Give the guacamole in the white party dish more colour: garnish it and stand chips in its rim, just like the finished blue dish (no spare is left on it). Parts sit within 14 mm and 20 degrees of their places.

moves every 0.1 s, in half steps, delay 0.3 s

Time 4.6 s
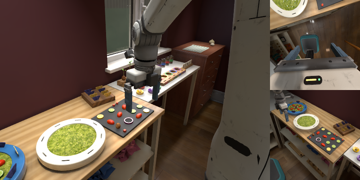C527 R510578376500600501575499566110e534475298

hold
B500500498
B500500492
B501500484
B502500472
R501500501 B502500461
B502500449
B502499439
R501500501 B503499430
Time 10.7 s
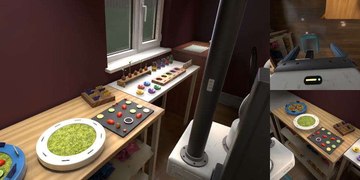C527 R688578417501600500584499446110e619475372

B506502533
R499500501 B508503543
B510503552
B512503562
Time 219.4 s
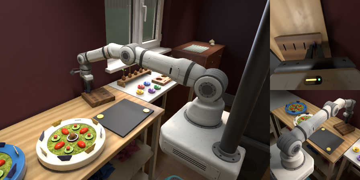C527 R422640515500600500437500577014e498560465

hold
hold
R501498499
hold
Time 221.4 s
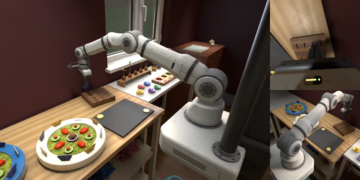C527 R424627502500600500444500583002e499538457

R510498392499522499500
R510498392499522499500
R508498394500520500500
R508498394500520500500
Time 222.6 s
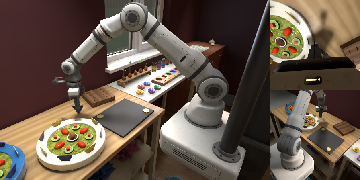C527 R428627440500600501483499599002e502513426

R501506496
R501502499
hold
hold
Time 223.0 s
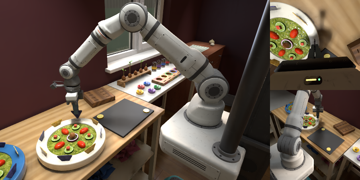C527 R429629434500600501488499599002e501513422

R500504500
R500510500
R500514500
R500514500
hold
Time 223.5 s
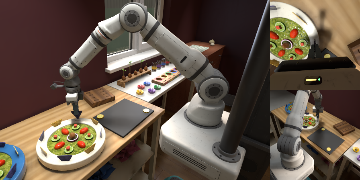C527 R429630434500600500488500599002e501513422

R500502500
hold
hold
R500506500
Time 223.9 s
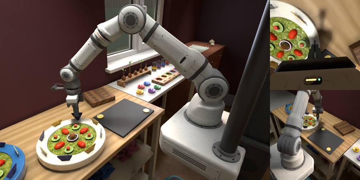C527 R429632434500600500488500599002e500515422

R501510501
R501516501
R501518501
R501518499
R500512500
hold
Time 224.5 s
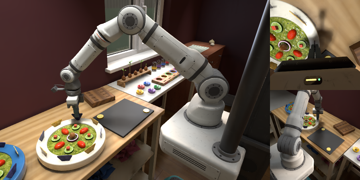C527 R429634434500600500488500599002e499516423

R500500500
hold
hold
R500500500500500500540
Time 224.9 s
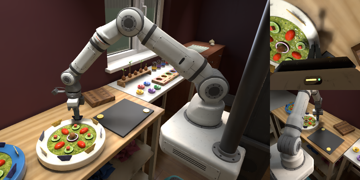C527 R429637434500600500488500599002e498517423

R500500500500500500540
R500500500500500500540
R500498500500500500532
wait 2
R501500499
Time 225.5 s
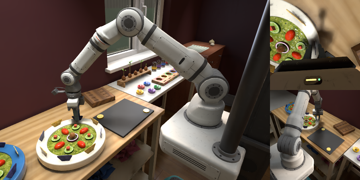C527 R429637434500600500488500599031e498517423

hold
R500494500
R500482500
R500464500
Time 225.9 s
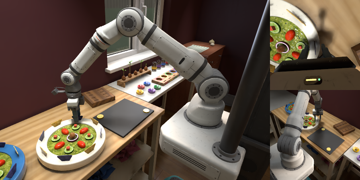C527 R429637434500600500488500599045e498517423

R500446500
R501430499
R504414499
R513404498
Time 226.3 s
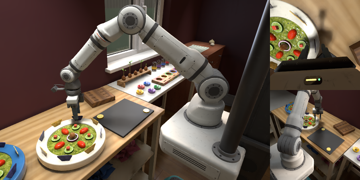C527 R429630434500600500488500599045e501514422

R523402497
R530412495
R534430494
R532452495499500499500
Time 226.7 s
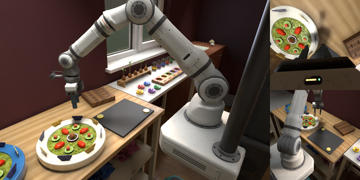C527 R432612433500600501488499599045e509503421

R527470495
R517484497
hold
hold
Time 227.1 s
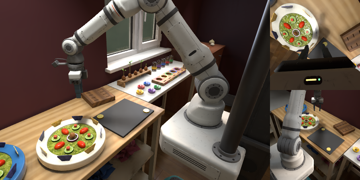C527 R438600432500600500488500599045e518496420

hold
hold
hold
hold
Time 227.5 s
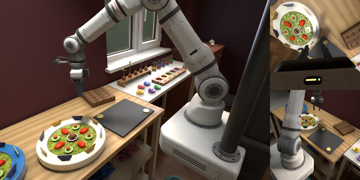C527 R439600432500600500488500599045e518495420

hold
hold
hold
hold
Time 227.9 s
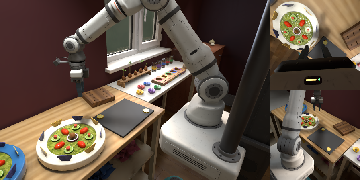C527 R439600432500600500488500599045e518495420

hold
hold
hold
hold
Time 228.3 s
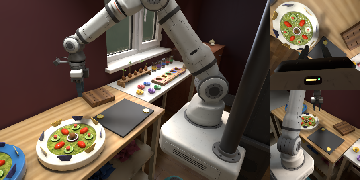C527 R439600432500600500488500599045e518495420

done
